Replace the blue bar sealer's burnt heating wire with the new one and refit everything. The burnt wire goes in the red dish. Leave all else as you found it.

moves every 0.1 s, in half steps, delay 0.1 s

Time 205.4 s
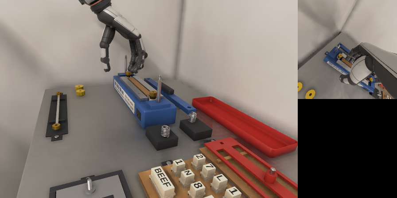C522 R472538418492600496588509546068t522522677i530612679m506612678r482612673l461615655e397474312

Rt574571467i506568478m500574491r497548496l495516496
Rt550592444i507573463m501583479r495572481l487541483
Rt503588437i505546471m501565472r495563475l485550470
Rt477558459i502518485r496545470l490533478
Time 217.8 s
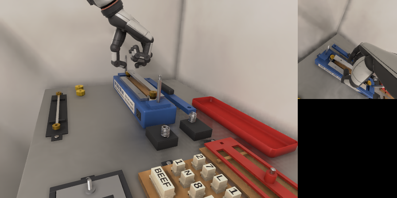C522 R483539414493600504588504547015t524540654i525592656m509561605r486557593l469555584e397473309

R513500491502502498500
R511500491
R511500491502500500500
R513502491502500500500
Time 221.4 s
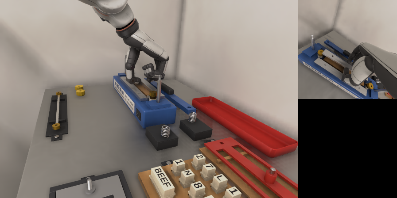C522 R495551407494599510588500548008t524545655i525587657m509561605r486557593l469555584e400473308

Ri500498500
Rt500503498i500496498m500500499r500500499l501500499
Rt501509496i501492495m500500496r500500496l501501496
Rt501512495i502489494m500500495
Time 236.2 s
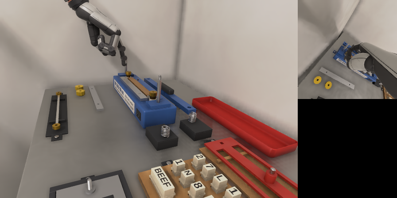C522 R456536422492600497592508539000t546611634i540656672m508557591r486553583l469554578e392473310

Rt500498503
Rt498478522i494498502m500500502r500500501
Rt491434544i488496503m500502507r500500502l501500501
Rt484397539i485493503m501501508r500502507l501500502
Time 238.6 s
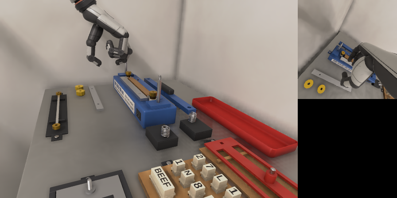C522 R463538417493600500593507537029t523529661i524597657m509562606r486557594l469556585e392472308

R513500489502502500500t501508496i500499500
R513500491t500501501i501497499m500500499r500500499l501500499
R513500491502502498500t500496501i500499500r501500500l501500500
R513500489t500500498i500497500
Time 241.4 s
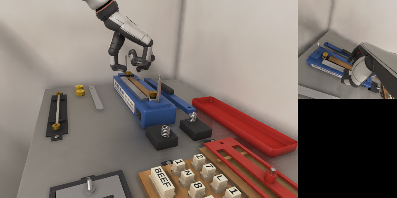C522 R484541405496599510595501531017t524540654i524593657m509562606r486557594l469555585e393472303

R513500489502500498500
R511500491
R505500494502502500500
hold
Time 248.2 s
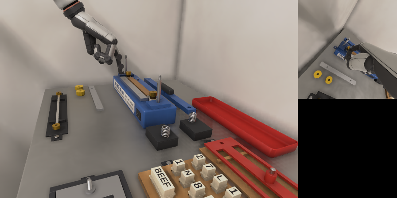C522 R453543417492600497592509539000t546611634i539655673m508557591r486554584l469553578e390472305

R500486498
R504486498
R510492501
R512498503
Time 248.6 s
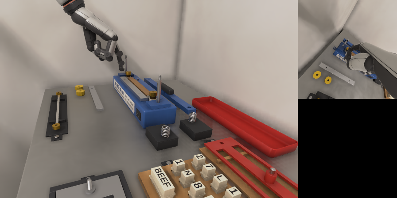C522 R454540417492600497592508539000t546611634i541656672m508557591r486554584l469553578e390472305

R512500503
R512498501
R514498501
R510500501
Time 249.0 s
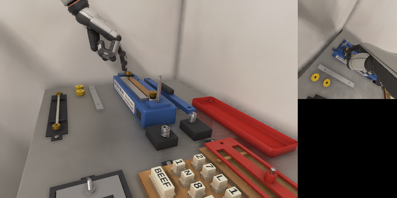C522 R457540418492600497592509539000t546611634i541656672m508557591r486554584l469553578e391472307

R504502500
R500502500
R500504500
R500504500
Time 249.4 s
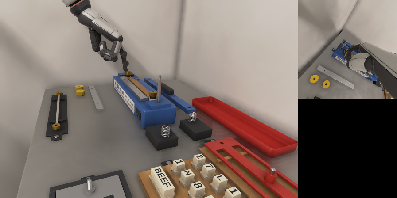C522 R458541418492600497592509539000t546611634i541656672m508557591r486554584l469553578e392472308

R498500504
R497498508
R497498510
R497498510
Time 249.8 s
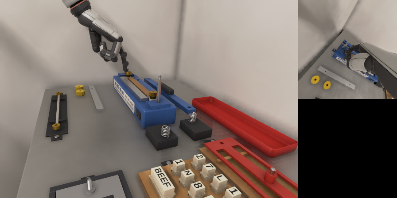C522 R457541420492600497592509539000t546611634i541656672m508557591r486554584l469553578e392473309

R497496510
R497492506
R496484500
R496478496
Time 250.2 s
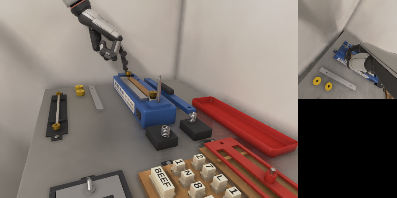C522 R457540422492600497592509539000t546611634i541656672m508557591r486554584l469553578e393473311

R496476496
R496482496
hold
hold
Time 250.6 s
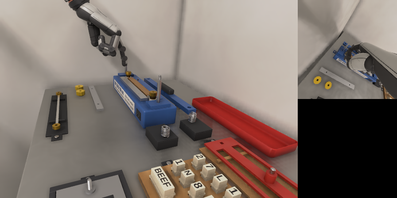C522 R456536422492600497592509539000t546611634i541656672m508557591r486554584l469553578e392473310

R500498498
hold
Rt500498503i499500500
Rt498479521i494498502m500500502
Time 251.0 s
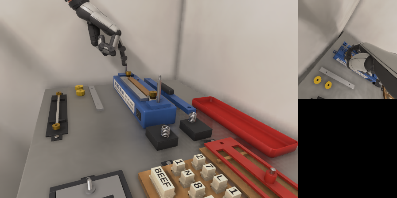C522 R456536422492600497592509539000t546611634i541656672m508557591r486554584l469553578e392473310

Rt491439543i489495504m500502507r500500502l501501501
Rt483403541i485493504m501501508r500502507l501501503
Rt481401519i488493502m501503510l501501504
Rt484441501i492496501m501502507r500501504l501500503
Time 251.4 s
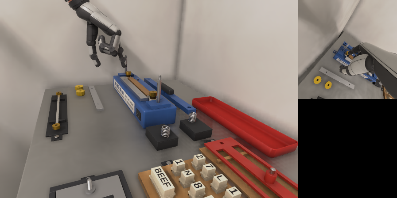C522 R456536422492600497592509539049t535534681i527651676m508559598r486555588l469554580e392473310

Rt491467493m500503506r500500503l501500502
Rt495486496r500501502l501501502
hold
Rr500501502
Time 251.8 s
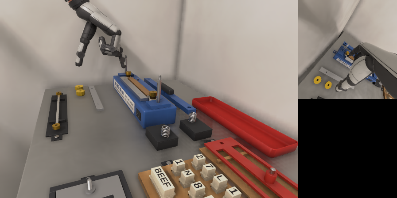C522 R456536422492600497592509539098t522486675i521648676m509562605r486556592l470554583e392473310

Rl500501501
Rt500509502i500497501l500501501
R507500495500502500500t500515502i500492502
R511500491t500516501i500487501
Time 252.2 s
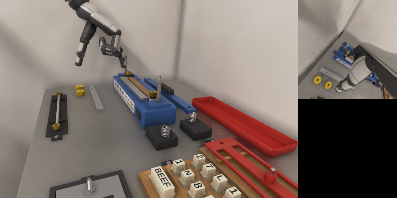C522 R456536422492600497592509539094t521489676i521647677m509562606r486557594l470555584e392473310

R515500489502502500500t500511500i500485501
R513500489t500510500i500489500
R513500489502500498500t500512500i500488500
R513500489502500498500t500513500i500489500
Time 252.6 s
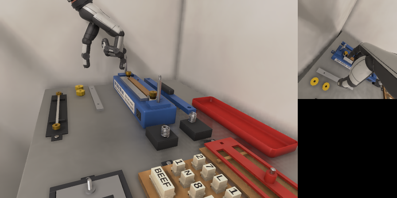C522 R459537420492600498592508538068t522506677i522629678m509562606r486557594l470556584e393473310

R513500489t500510500i500489500
R513500489502502500500t500508498i500488496
R513500489502502498500t500508493i500488491
R513500489502502498500t500510486i501488483
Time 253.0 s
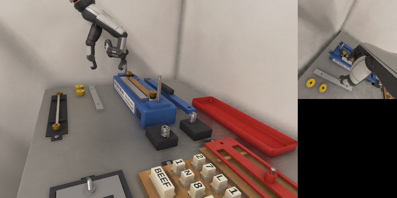C522 R462537418492600499593507537046t522520676i522612676m509562606r486557594l470556584e393472309

R513500489t500508486i502489483
R513500489502502500500t500503492i502490488
R513500489t501505491i501491496
R513500489502500498500t502510493i500497499
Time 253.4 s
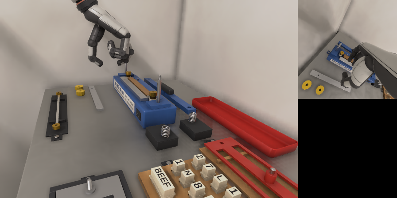C522 R465538416493600501593507536029t522529661i524598657m509562606r486557594l470556584e393472307

R513500489502500498500t500501499
R513500489502502498500t500502499i501496498m500500498r499501498l500500499
R515500489t500497499i500498500m500500499r499500500l500500501
R513500489502502500500t501502497m500500501
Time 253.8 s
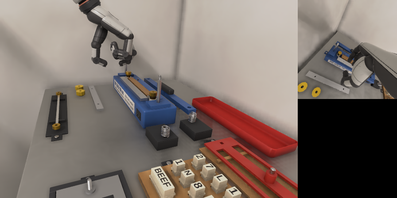C522 R468538415494600502593505536022t523534657i524594656m509562605r486557593l470556584e392472306

R513500491t501503499m500500501r500500501l501500501
R513500491502500498500t501505499i501498499l501500500
R513500489502500498500t501508498i501493498m500500497r500501497l501500497
R513500487502502498500t500501500i500499500m500501500r500501500l500500499
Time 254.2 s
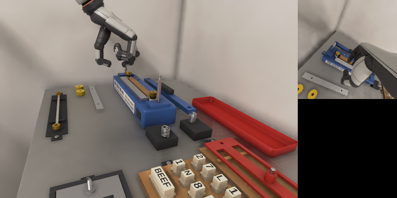C522 R471539413494600503593505535018t524538655i525593656m509562605r486557594l470556585e393472306

R513500489502502500500t500504499i500496499m500500498r500500498l500500498
R513502491502502500500t500499501i499504501m500500502r500500502l500500501
R513502491
R513502489502500498500
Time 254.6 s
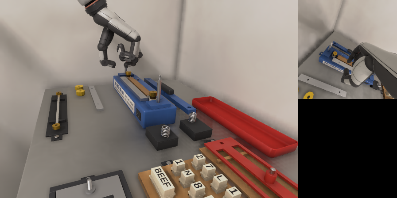C522 R474539411494600505594504534014t524541654i525591656m509562604r486557593l470556584e393472305

R513500489502500498500
R513498489502502498500
R513500489
R513500489502502500500
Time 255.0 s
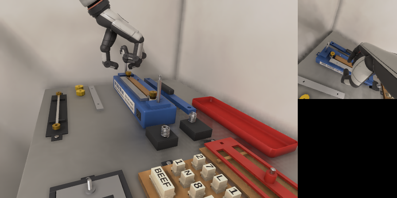C522 R477539410495600506594503534016t524540655i524593656m509562605r486557594l470556584e393472304

R513500491
R513500491502500498500
R513500489502500498500
R513500489502502500500
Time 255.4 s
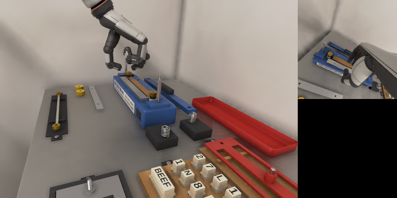C522 R480540408495600507594502533016t524540655i524593656m509562605r486557594l470556584e393472304

R513500489502502500500
R513500491502502498500
R513500489
R513500489
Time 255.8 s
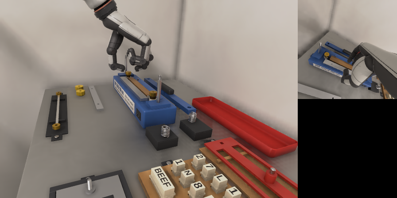C522 R483540406496600509595501532016t524540655i524593656m509562605r486557594l470556584e393472303

R513500489502502500500
R513500491504502498500
R511500491
R511500491
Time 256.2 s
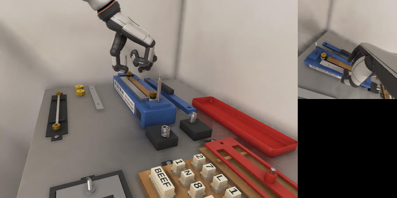C522 R486541405496599510595500531016t524540655i524593656m509562605r486557594l470556584e393472303

hold
hold
R498498498
hold
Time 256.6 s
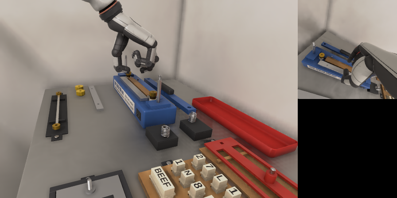C522 R487541404496599511595500531016t524540655i524593656m509562605r486557594l470556584e393472303

hold
R496498500
R482498502
R463496506496498502500
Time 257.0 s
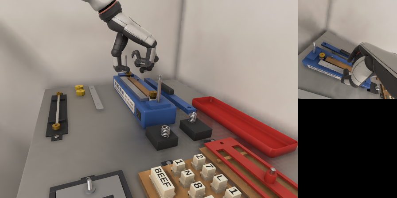C522 R486541404496599511595500531016t524540655i524594656m509562605r486557594l470556584e393472302

R444494512492494503500
R428492519492494503500
R420492520492494503500
R416492520490492503500
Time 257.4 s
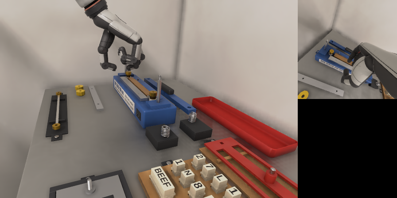C522 R473540407495600506594503534016t524540655i524594656m509562605r486557594l470556584e391471301

R420492520489492505500
R432494517491494505500
R448496513494496503500
R465496509496498504500
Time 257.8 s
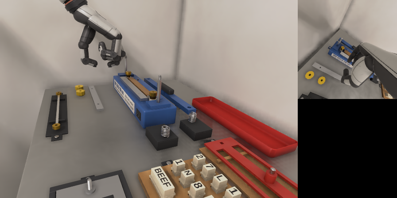C522 R457539411493600498592507538017t524540655i524594656m509562605r486557594l470556584e389471301

R484498502498498504500
hold
hold
hold
